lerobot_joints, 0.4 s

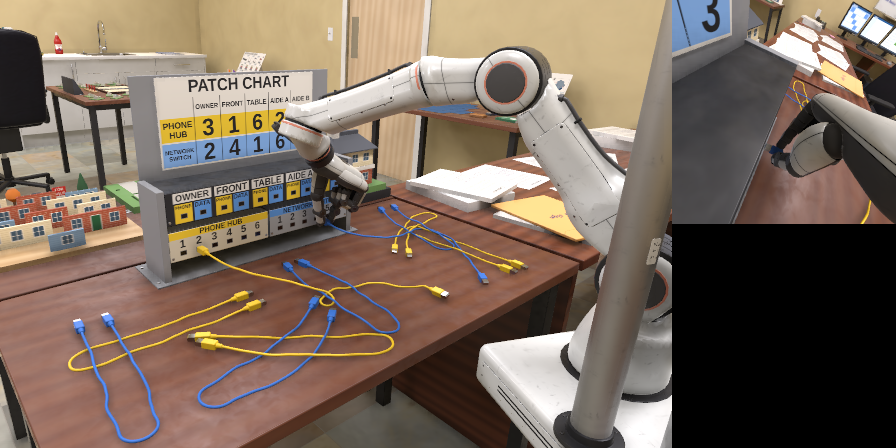R joints -44 34 77 -66 90 103, 639 345 77, 22 10 -97, 37 -93 -1, 2, tips 22 46 178, 23 76 178, 9 64 89, -14 62 79, -32 60 72. Torso joints 330. Base. Camera -505 655 508, 90 -26 -36, -27 -96 2
{"j1.pos": -43.7, "j2.pos": 34.0, "j3.pos": 77.4, "j4.pos": -66.4, "j5.pos": 90.1, "j6.pos": 102.5, "grip.pos": 2, "thumb_x.pos": 22.0, "thumb_y.pos": 46.5, "thumb_z.pos": 177.8, "index_x.pos": 23.4, "index_y.pos": 76.1, "index_z.pos": 178.4, "middle_x.pos": 9.4, "middle_y.pos": 64.0, "middle_z.pos": 88.7, "ring_x.pos": -14.3, "ring_y.pos": 61.8, "ring_z.pos": 79.3, "little_x.pos": -31.6, "little_y.pos": 59.8, "little_z.pos": 71.9, "t1.pos": 330.5, "forward.pos": 0.0, "left.pos": 0.0, "turn_left.pos": 0.0}

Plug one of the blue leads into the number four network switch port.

{"j1.pos": -43.8, "j2.pos": 33.7, "j3.pos": 77.9, "j4.pos": -66.3, "j5.pos": 90.1, "j6.pos": 102.6, "grip.pos": 0, "thumb_x.pos": 24.8, "thumb_y.pos": 59.8, "thumb_z.pos": 174.7, "index_x.pos": 25.4, "index_y.pos": 63.1, "index_z.pos": 173.4, "middle_x.pos": 9.3, "middle_y.pos": 63.9, "middle_z.pos": 88.6, "ring_x.pos": -14.4, "ring_y.pos": 61.9, "ring_z.pos": 79.1, "little_x.pos": -31.0, "little_y.pos": 59.8, "little_z.pos": 72.0, "t1.pos": 330.5, "forward.pos": -0.2, "left.pos": 0.2, "turn_left.pos": 0.0}
